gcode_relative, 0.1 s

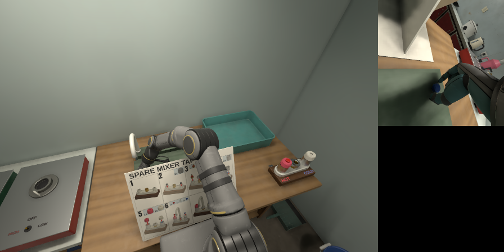R 477 233 25, 16 11 -98, -57 82 0, 19, tips 12 17 104, 13 62 105, 5 37 62. Base. Camera 19 134 761, 70 -22 -68, -30 -95 0

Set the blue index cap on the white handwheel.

G91 G1 X0.0 Y0.0 Z0.0 A0.0 B0.0 C0.0 S12.6
M100 (thumb) 0.0 1.3 0.0
M100 (index) 0.4 -1.2 0.0
